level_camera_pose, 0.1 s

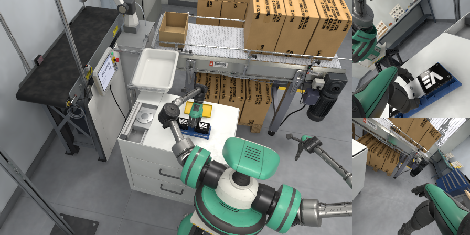R 657 1233 792, 0 100 0, 49 0 87, 96, tips 15 -12 123, 21 106 124, 4 106 125, -13 107 122, -28 104 102. L 115 1365 1082, -1 100 -1, 27 1 96, 44, tips 15 -18 124, 24 -76 125, 7 -76 125, -10 -43 56, -22 -42 51. Base. Camera 1433, 1 77 63, 100 -1 0
R664808448500600500549500587096t500500500i500500500m500500500r500500500l500500500 L529841520499600499527501596044t500500500i500500500m500500500r500500500l500500500 B500500500

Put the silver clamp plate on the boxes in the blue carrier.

L529841520499600500527501596022t500490498i500506499m500506499r500501500l501501501
